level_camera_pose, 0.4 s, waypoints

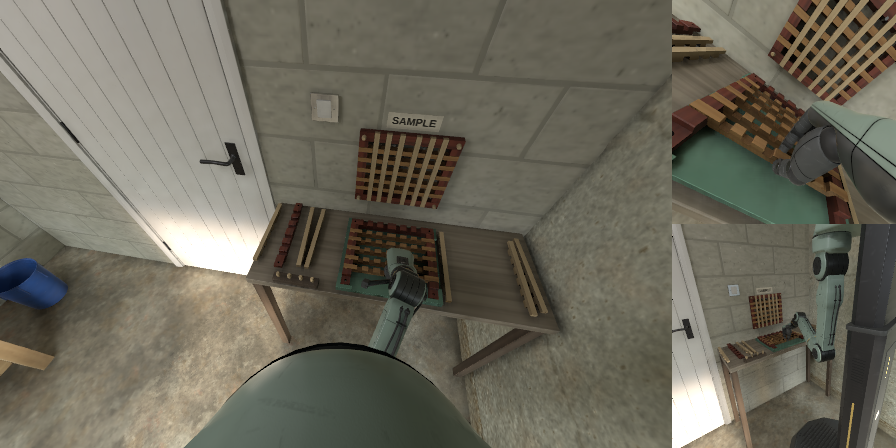R 184 753 437, 4 98 17, 21 -18 96, 2, tips 19 41 148, 21 71 150, 8 54 76, -13 51 67. Base. Head 1 49. Camera 796, 0 76 66, 100 0 0
R546688359504598517521482596002t500500500i500500500m500500500r500500500 B500500500 E500500

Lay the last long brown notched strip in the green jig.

R546689360502600508522491597000t501511496i502488497m500499501 E500501
